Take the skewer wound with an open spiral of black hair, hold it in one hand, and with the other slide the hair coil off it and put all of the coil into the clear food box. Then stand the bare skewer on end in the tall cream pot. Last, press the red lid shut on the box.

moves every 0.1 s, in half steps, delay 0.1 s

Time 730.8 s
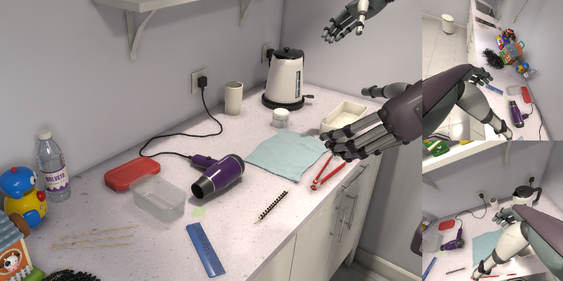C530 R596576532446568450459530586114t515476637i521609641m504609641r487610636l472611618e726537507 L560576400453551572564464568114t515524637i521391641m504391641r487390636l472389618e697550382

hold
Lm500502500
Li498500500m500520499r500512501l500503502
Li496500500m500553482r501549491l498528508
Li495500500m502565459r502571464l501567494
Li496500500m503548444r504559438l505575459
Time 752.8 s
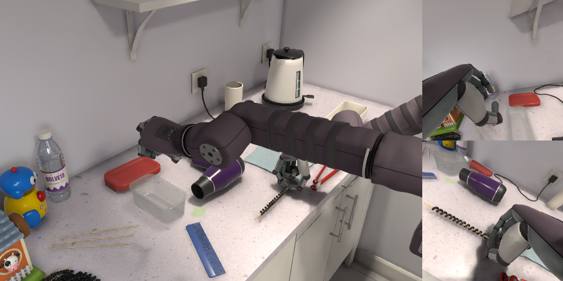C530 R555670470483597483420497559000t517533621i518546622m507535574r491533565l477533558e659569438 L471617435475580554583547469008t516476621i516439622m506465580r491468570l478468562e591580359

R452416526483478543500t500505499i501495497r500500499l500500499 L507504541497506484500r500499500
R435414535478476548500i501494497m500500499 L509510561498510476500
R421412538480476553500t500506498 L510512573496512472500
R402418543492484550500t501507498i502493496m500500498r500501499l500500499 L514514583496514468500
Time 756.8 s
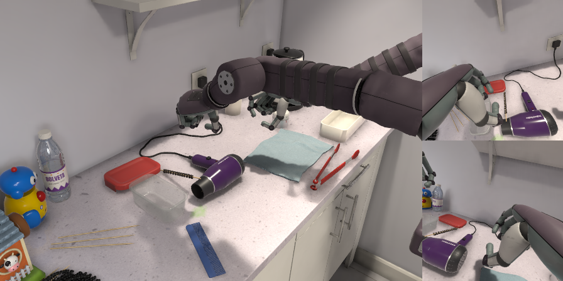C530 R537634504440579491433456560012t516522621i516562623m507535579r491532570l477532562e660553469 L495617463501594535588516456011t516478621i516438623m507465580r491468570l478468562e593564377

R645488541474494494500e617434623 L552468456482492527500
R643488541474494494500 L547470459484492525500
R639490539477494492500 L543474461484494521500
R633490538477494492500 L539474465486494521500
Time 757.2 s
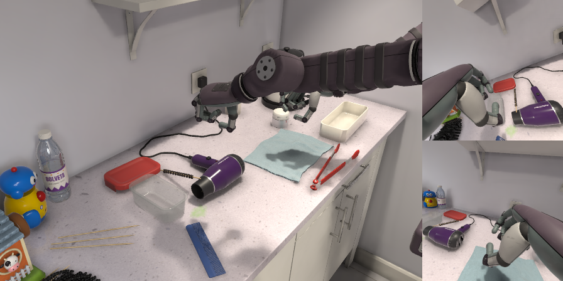C530 R562631509443579477429467563011t516522621i516562623m507535579r491532570l477532562e681540490 L502611455483595524587526459011t516478621i516438623m507465580r491468570l478468562e613547382

R622492535478494494500 L533476468489494519500
R612494535480496494500 L528480476491496515500
R598494530482496495500 L521488486493498508500
R583494522486498495500
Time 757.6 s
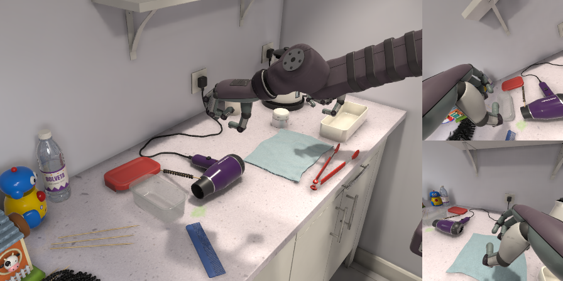C530 R583630514446577465426477564011t516522621i516562623m507535579r491532570l477532562e701537504 L507607449471594517585534460011t516478621i516438623m507465580r491468570l478468562e627538392

R553496514
hold
hold
hold
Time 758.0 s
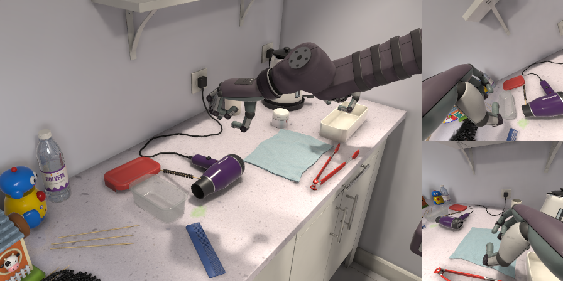C530 R594629517448576460425482564011t516522621i516562623m507535579r491532570l477532562e712537508 L509607448470594515585534459011t516478621i516438623m507465580r491468570l478468562e629537394

hold
L504498500500500502500
hold
L502498498
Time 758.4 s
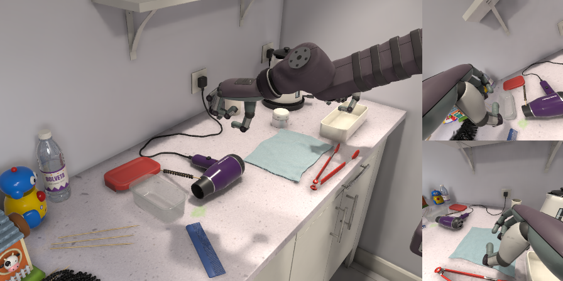C530 R594629517448576460425482564011t516522621i516562623m507535579r491532570l477532562e712537508 L508607448469594515585534459011t516478621i516438623m507465580r491468570l478468562e630537394

L502494500
L500492502
L500490504502502502500
L498490504
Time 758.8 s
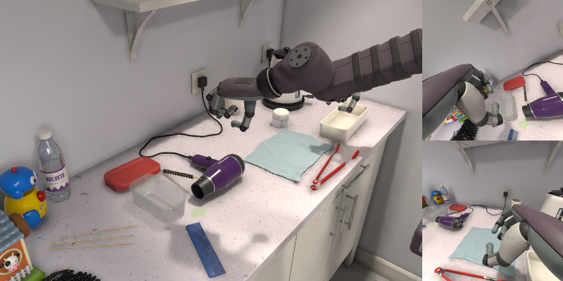C530 R594629517448576460425482564011t516522621i516562623m507535579r491532570l477532562e712537508 L508606448469594515585535459011t516478621i516438623m507465580r491468570l478468562e630537395

L498488506504502504500
L497486510504502504500
L497484512506502504500
L495482514506504504500
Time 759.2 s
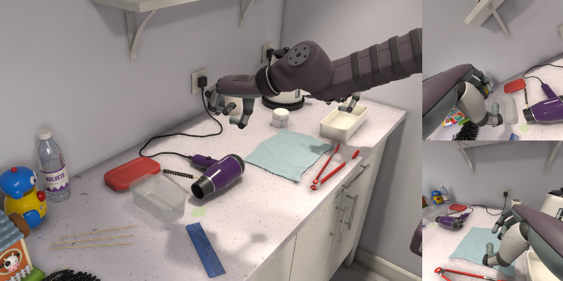C530 R594629517448576460425482564011t516522621i516562623m507535579r491532570l477532562e712537508 L507605450467593517583537459011t516478621i516438623m507465580r491468570l478468562e630537395

L495482514506504506500e499498516
L493484515506504506500e496498520
L493484517505504508500e496498524
L492486521507504509500e494498522
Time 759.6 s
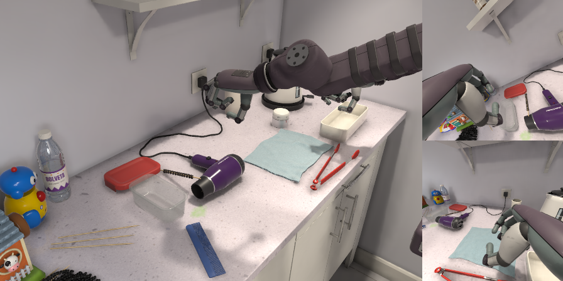C530 R594629517448576460425482564011t516522621i516562623m507535579r491532570l477532562e712537508 L506602453465591521581541458011t516478621i516438623m507465580r491468570l478468562e629536398

L490486523507502509500e492500521
L490490523507502509500e490500523
L488492525507502509500e488502523
L488498525507502509500e486502523
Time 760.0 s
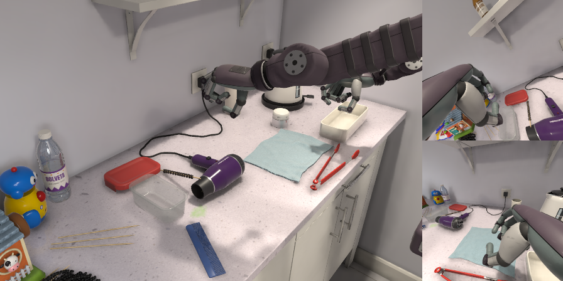C530 R594629517448576460425482564011t516522621i516562623m507535579r491532570l477532562e712537508 L503600457461588526578547459011t516478621i516438623m507465580r491468570l478468562e628536401

L486500527507500509500e482504523
L484504527509500509500e480506523
L484508527509498509500e478506522
L482512527510496507500e474508520
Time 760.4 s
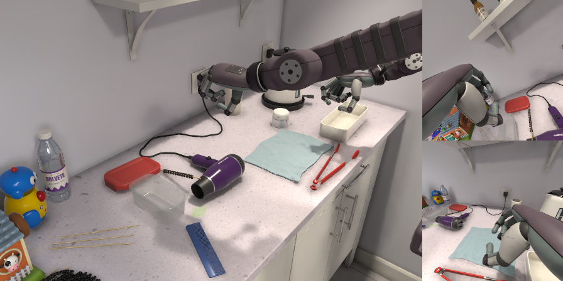C530 R594629517448576460425482564011t516522621i516562623m507535579r491532570l477532562e712537508 L500600462457585530576553461011t516478621i516438623m507465580r491468570l478468562e625537405

L482516525510494507500e473510518
L482522523510494505500e469512516
L482528521510492505500e469512514
L481530519510490503500e465514511
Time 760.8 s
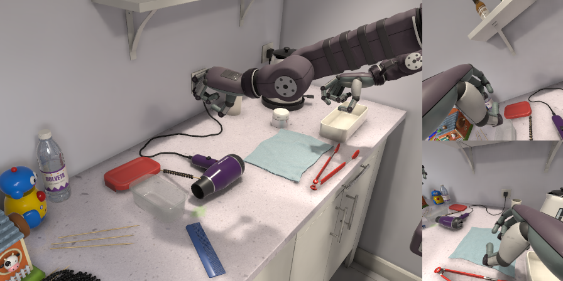C530 R594629517448576460425482564011t516522621i516562623m507535579r491532570l477532562e712537508 L496604466453581533575557466011t516478621i516438623m507465580r491468570l478468562e621538408

L481532515510488503500e465514507
L483534513510486501500e463516505
L485538509510486499500e464516501
L487540507508484495500e464518499
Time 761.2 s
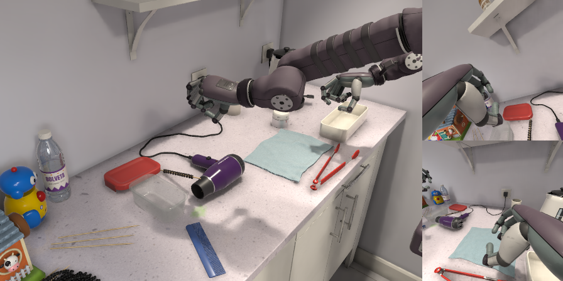C530 R594629517448576460425482564011t516522621i516562623m507535579r491532570l477532562e712537508 L492609469449579535576560475011t516478621i516438623m507465580r491468570l478468562e615541410

L488540503508484495500e464520495
L490538503509484493500e465520491
L492538501509484491500e465520489
L494536500509482489500e467520485
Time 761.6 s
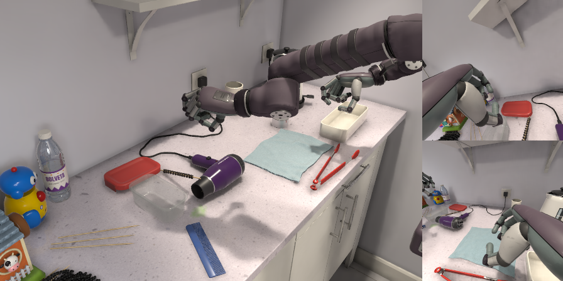C530 R594629517448576460425482564011t516522621i516562623m507535579r491532570l477532562e712537508 L490617470449579534580558486011t516478621i516438623m507465580r491468570l478468562e609544409

L496534498509482489500e469520484
L498532496509484487500e471520482
L498528496507486486500e473518482
L500522496507486486500e475518480
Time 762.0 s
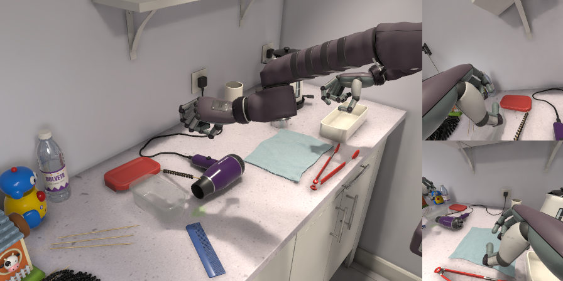C530 R594629517448576460425482564011t516522621i516562623m507535579r491532570l477532562e713537508 L489623470451581533585552498011t516478621i516438623m507465580r491468570l478468562e604547406

L502520496507488486500e478516478
L504516496509488487500e480516478
L504514496507490486500e482514479
L504510496507492486500e485514481
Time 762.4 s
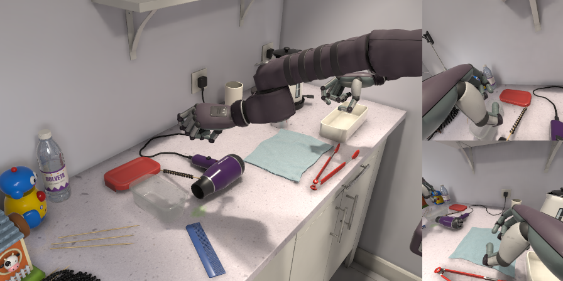C530 R594629517448576460425482564011t516522621i516562623m507535579r491532570l477532562e713537508 L489627469455583533589545507011t516478621i516438623m507465580r491468570l478468562e600550403

L504506496507492488500e487512481
L504504496507494490500
L506502496505494490500e491510485
L506500498505496492500
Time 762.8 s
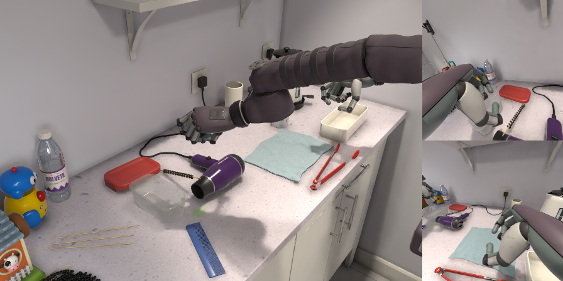C530 R594629517448576460425482564011t516522621i516562623m507535579r491532570l477532562e712537508 L489629469459585534591539512011t516478621i516438623m507465580r491468570l478468562e598552399

L504500498505496492500
L504498498e493506489
hold
hold
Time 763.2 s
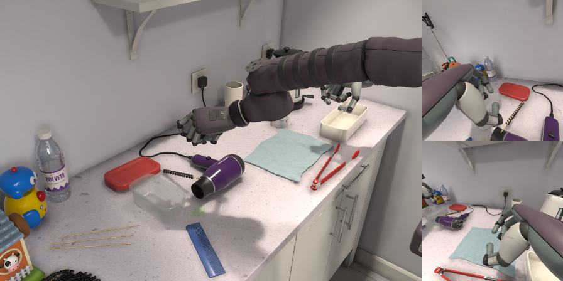C530 R594629517448576460425482564011t516522621i516562623m507535579r491532570l477532562e713537508 L490629469462586535593535515011t516478621i516438623m507465580r491468570l478468562e597553398

hold
hold
L500508500499492490500t500498500i500501500
L498516500495484482500t500496499i500504498m500500499r500500499l500500499
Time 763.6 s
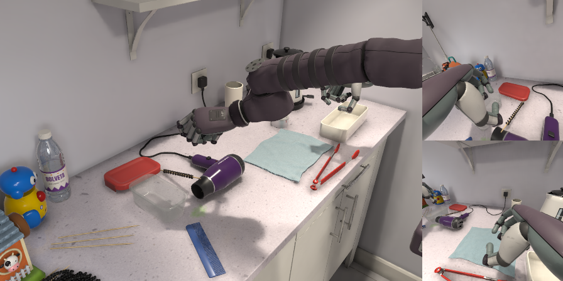C530 R594629517448576460425482564011t516522621i516562623m507535579r491532570l477532562e712536508 L490629468462586535593534515011t516478621i516438623m507465580r491468570l478468562e597553397

L496528502494474471500t500496500i500504500m500499500r500501500l500501500
L496532502492470467500t500496499i501505498m500500499r500500499l500500499
L494540502491464461500t500499501i500501501m500500501r500500501l500500501
L494544502489462457500t501497499i501504498m500500499r500500499l500500499
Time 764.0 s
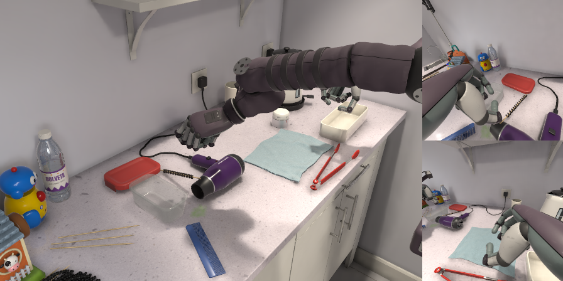C530 R594629517448576460425482564011t516522621i516562623m507535579r491532570l477532562e712537508 L489635468473592527594520529004t516473621i517443622m507465579r491468570l478468562e592557399

L494546504489462455500t500502501i500499501m500500501r500500501l500500501
L494546502489462455500t500501500
L494544502491462457500t500502501
L494542500491464461500
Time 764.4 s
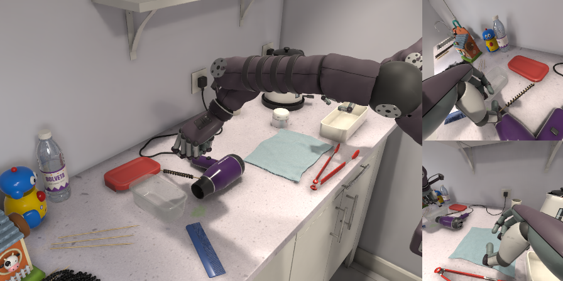C530 R594629517448576460425482564011t516522621i516562623m507535579r491532570l477532562e712536508 L488643468493598517587498549005t516474621i517442622m507465580r491468570l478468563e582567407

L494540500491468465500
L494538500492472469500
L498536500494476473500
L500532500494480477500
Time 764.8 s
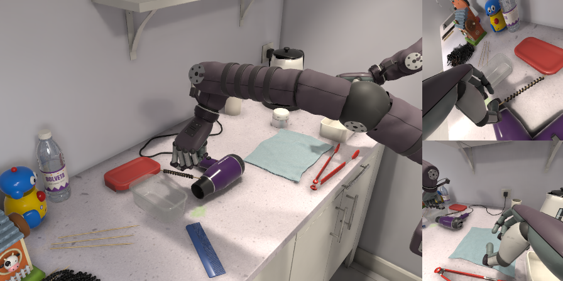C530 R594629517448576460425482564011t516522621i516562623m507535579r491532570l477532562e713536508 L488650467511599513574483565005t516474622i517442623m507465580r491468571l478468563e574581418

L502522500
L502510502498494494500
hold
hold
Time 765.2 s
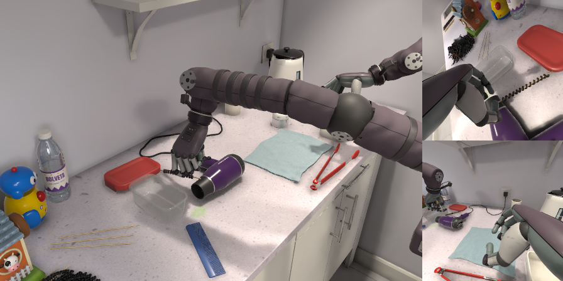C530 R594629517448576460425482564011t516522621i516562623m507535579r491532570l477532562e713536508 L488654468519598512567479571005t516474622i517442623m507465580r491468571l478468563e571590425

hold
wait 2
L504510500t500498499i500501499r500500499
L506522500t500496499i500504499m500500497r500500497l500500498
L508532501t500499500i500501500m500499500r500500499l500500499
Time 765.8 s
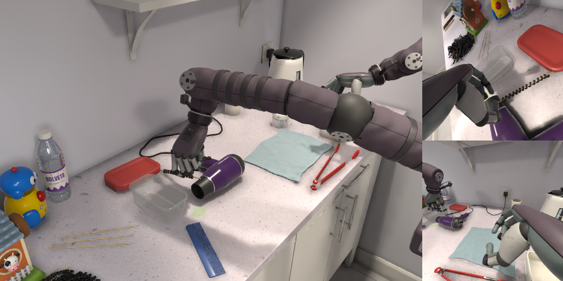C530 R594629517448576460425482564011t516522621i516562623m507535579r491532570l477532562e713536508 L488655468518598512567479571005t516474622i517442622m507465580r491468570l478468563e571590425

L510534503t500497499i500502499m500500498r500500499l500500499
L508530503500502502500t500502501i500499501m500500502r500500502l500500501
L508524503
L506514500t500502501
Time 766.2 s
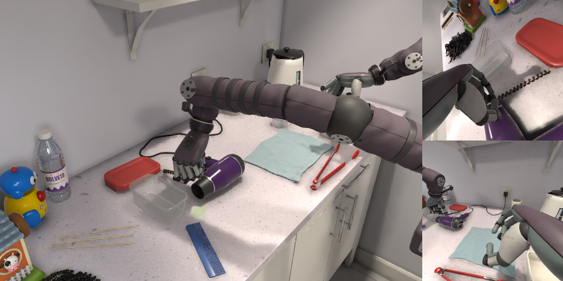C530 R594629517448576460425482564011t516522621i516562623m507535579r491532570l477532562e713536508 L489661468518598512567479571001t516471621i517444622m507465578r491468569l478468562e570591424

hold
hold
hold
Lt500495500i500505500
hold
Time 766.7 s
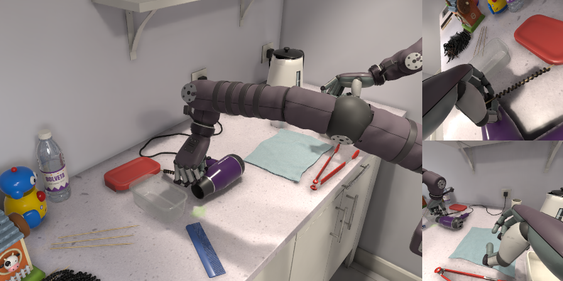C530 R594629517448576460425482564011t516522621i516562623m507535579r491532570l477532562e713536508 L489663468518598511568479570003t516473622i517443623m507465580r491468570l478468562e570591423

Lt501496500i501505500
Li501505500
Li501505500
Lt500499500i500505500
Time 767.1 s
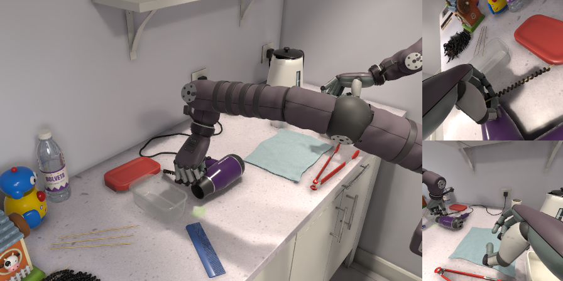C530 R594629517448576460425482564011t516522621i516562623m507535579r491532570l477532562e713536508 L489663468518598511568479570000t517468622i517449623m507465580r491468570l478468562e570591423

Lt500497500i500501500
Lt500498498i501504497m500500499r500500499l500500499
Lt500493496i501508494m500500496r500500496l500500497
Lt500490494i502512491
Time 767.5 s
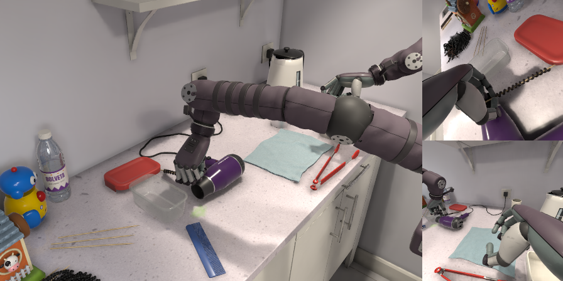C530 R594629517448576460425482564011t516522621i516562623m507535579r491532570l477532562e713536508 L489663468518598511568479570000t517467622i518451623m507465580r491468570l478468562e570591423

Lt501489495i502512493m500500496r500500496l500500497
Li502511494m500500496r500499496l500499497
Lm500500496l500499497
Lm500500496r500499497l500499497
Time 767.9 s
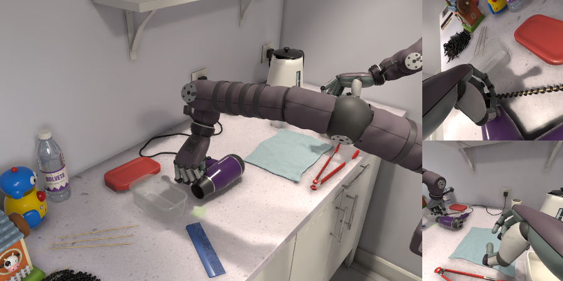C530 R594629517448576460425482564011t516522621i516562623m507535579r491532570l477532562e713536508 L489663468518598511568479570000t516466620i520454622m507465574r491467565l478468558e570591423

Lt502489496m500500496r500499497l500499497
hold
Lm500499497r500499497l500499498
L504488498500498500500
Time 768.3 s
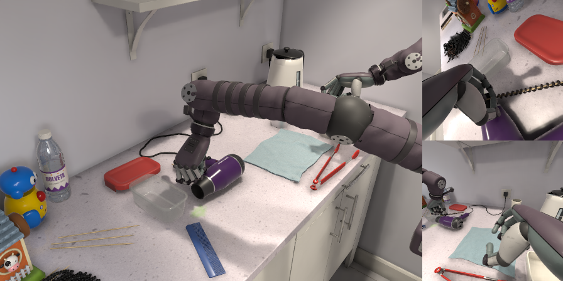C530 R594629517448576460425482564011t516522621i516562623m507535579r491532570l477532562e713536508 L489663468518598511568479570000t516466621i518454622m507465569r491466561l478466554e570591423

L506470496500492500500i502511493m500499498r500499498l499499498
L511448493500488502500m500498498r500498498l499499499
L515428491500482504500
L527418490500472504500
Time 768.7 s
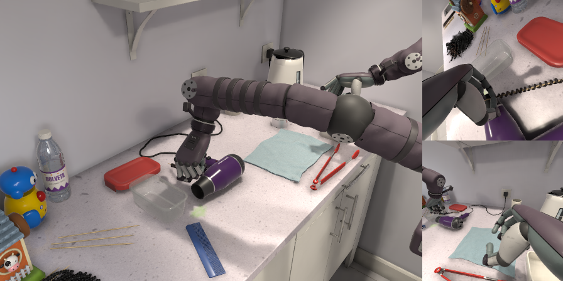C530 R594629517448576460425482564011t516522621i516562623m507535579r491532570l477532562e713536508 L490659468517598512565479573000t516466621i518454622m507464567r491464558l477465552e571589423

L543418491500458506500
L559434494497448508500
L570456499497442508500
L576474504497438508500
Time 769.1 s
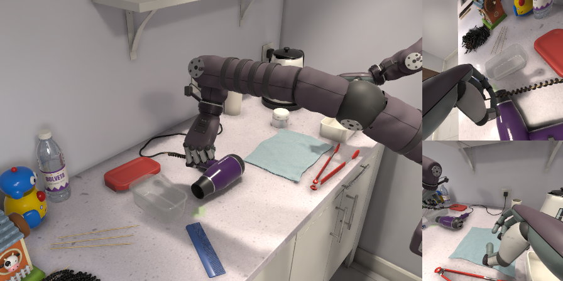C530 R594629517448576460425482564011t516522621i516562623m507535579r491532570l477532562e713536508 L495646466511598515549482585000t516466621i518454622m507462566r491463557l477465552e575581422

L578484506497436508500
L578486506497436508500
L578486506499436508500
L578490506499436508500
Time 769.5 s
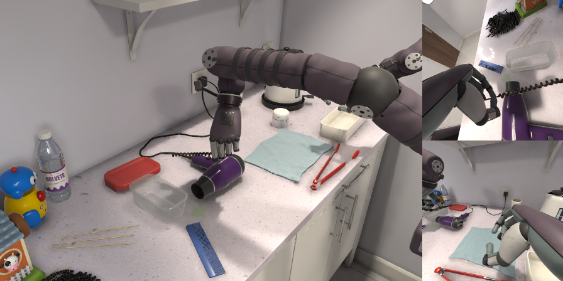C530 R594629517448576460425482564011t516522621i516562623m507535579r491532570l477532562e713536508 L507642467499599516515484598000t516466621i518454622m507462566r491463557l477465552e578574421

L580494504499436508500
L582504504497436508500
L586514503497436508500
L588522501497438508500
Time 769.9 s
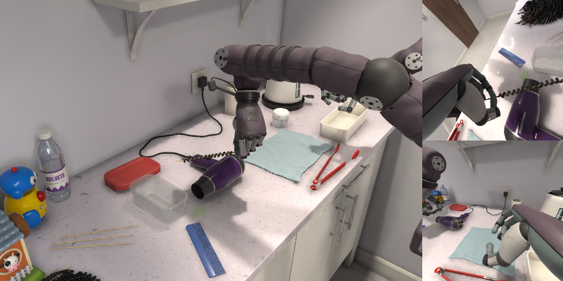C530 R594629517448576460425482564011t516522621i516562623m507535579r491532570l477532562e713536508 L520641468488598513479484596000t516466621i518454622m507462566r491463557l477465552e581569420

L588524501499438508500
L588528501499436508500
L586530501499436508500
L576542502499438508500
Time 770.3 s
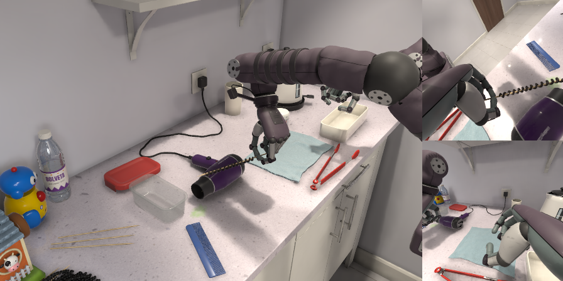C530 R594629517448576460425482564011t516522621i516562623m507535579r491532570l477532562e713536508 L534645468479597506446483582000t516466621i518454622m507462566r491463557l477465552e584566417

L562556501499442508500
L546570502500448506500
L534574503500454504500
L524570502502462504500
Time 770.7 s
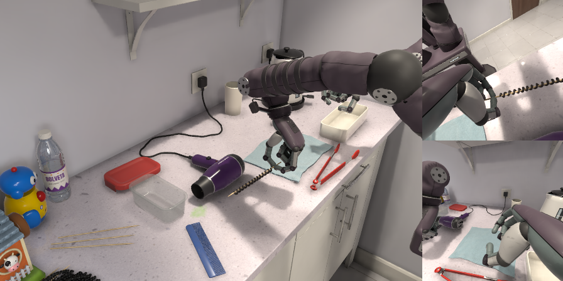C530 R594629517448576460425482564011t516522621i516562623m507535579r491532570l477532562e712536508 L545654468473596497422480559000t516466621i518454622m507462566r491463557l477465552e584565416

L518560503502470504500
L512542501500478502500
L506522500
hold
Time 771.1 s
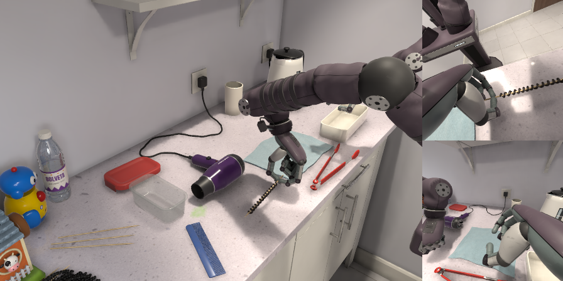C530 R594629517448576460425482564011t516522621i516562623m507535579r491532570l477532562e712536508 L548665468472596491412478542000t516466621i518454622m507462566r491463557l477465552e581569417

hold
hold
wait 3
L500500500
hold
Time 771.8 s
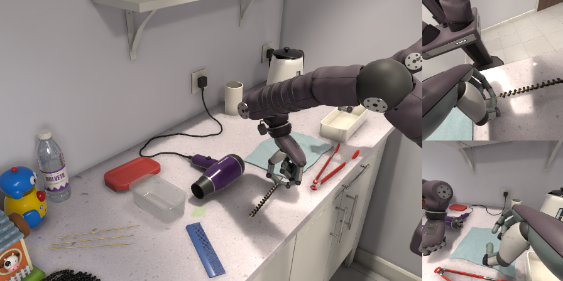C530 R594629517448576460425482564011t516522621i516562623m507535579r491532570l477532562e713536508 L548667468472596490411478540000t516466621i518454622m507462566r491463557l477465552e581569417

hold
hold
L502508500500500502500
L504520500498500504500
L504530500496500504500
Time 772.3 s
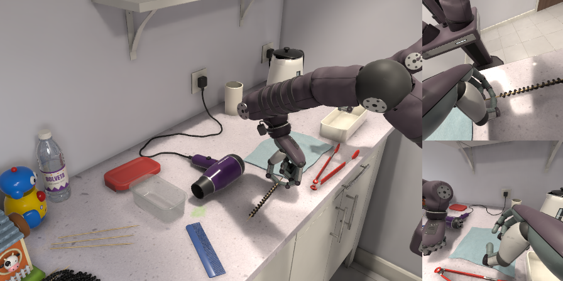C530 R594629517448576460425482564011t516522621i516562623m507535579r491532570l477532562e712536508 L548667468472596490411478540000t516466621i518454622m507462566r491463557l477465552e581570417

L502532500
L502530500496500502500
L502524498496500502500
L502514500
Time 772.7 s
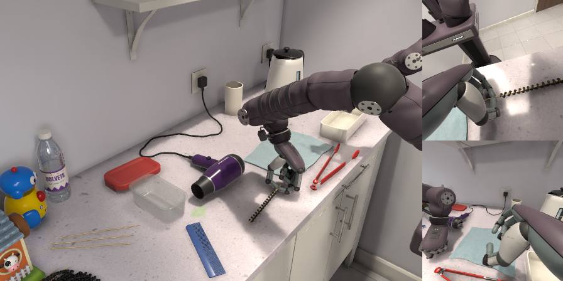C530 R594629517448576460425482564011t516522621i516562623m507535579r491532570l477532562e712536508 L548673468471595488411478541000t516466621i518454622m507462566r491463557l477465552e579572419

hold
hold
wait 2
L502498500
hold
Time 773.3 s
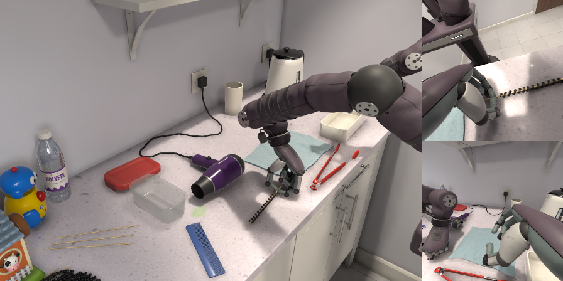C530 R594629517448576460425482564011t516522621i516562623m507535579r491532570l477532562e712536508 L548674468470595487411478541000t516466621i518454622m507462566r491463557l477465552e579573420

hold
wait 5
Lt501492497i502508496
Lt500498499i500502499
Lt500501500i500499500
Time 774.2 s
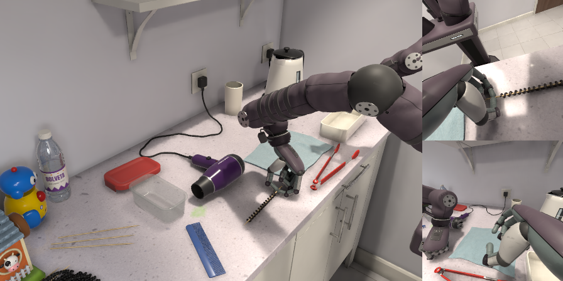C530 R594629517448576460425482564011t516522621i516562623m507535579r491532570l477532562e713536508 L548674468470595487412478541000t516466621i520454622m507462566r491463557l477465552e579573420

Lt500504500i498497499
Lt500506502i499494500m500500501r500500501
Lt499512501i497485500m500502506r500502505l501502505
Lt500509501i497483500m500503509r500502506l501503507
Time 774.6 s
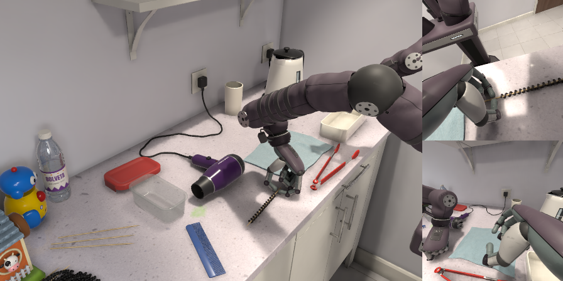C530 R594629517448576460425482564011t516522621i516562623m507535579r491532570l477532562e713536508 L548674468470595487412478541000t516471622i518450621m507462566r491463558l477465553e579573420

Lt500504499i497484501m500502509r500502506l501503507
Li498490501m499500507r500502506l500501505
Lm499500505r500502506
Li499497502m500500503l500500502
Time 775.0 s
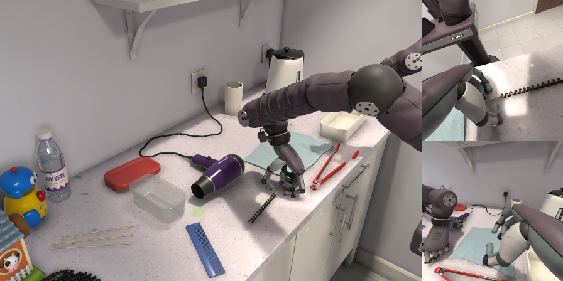C530 R594629517448576460425482564011t516522621i516562623m507535579r491532570l477532562e712536508 L548674468470595487411478541013t515478621i516434621m506465577r491467566l478468561e579573420

Li499498503
Li499499503r500500501
Li499499503
Li499500503
Li499500503
Li499501502
Li499501502
